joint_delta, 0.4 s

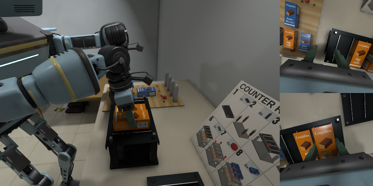R joints 114 13 -78 66 78 -90 32, 640 -62 992, 19 7 -98, 35 -94 0, 55. L joints 117 28 -79 92 80 -101 82, 563 143 1025, 18 7 -98, 35 -94 -1, 58. Torso joints 417. Base. Camera 772 -440 1307, -23 84 -48, 97 25 -2

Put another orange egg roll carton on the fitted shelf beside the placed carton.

R495499499502498504503498 B500500500
